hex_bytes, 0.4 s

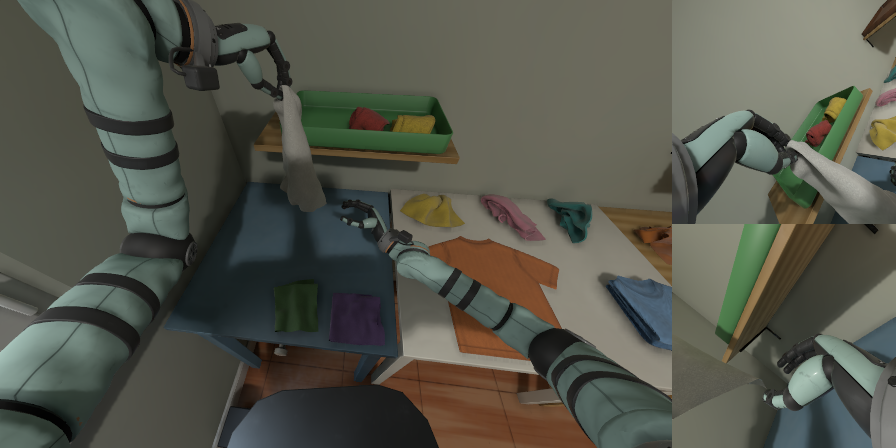R 28 414 398, -98 -17 12, 12 -1 99, 35, tips 13 15 104, 18 63 105, 3 64 105. L -87 131 390, 29 87 39, -53 49 -70, 0, tips 14 -35 103, 19 -47 105, 4 -46 104. Base. Head -3 41. Camera 1354, 0 76 65, 100 -1 0

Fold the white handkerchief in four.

7C5848895864887824A3A8078448068007C48048007EA7FD800800800800800800FF5800800800800800800800800800800800800800800
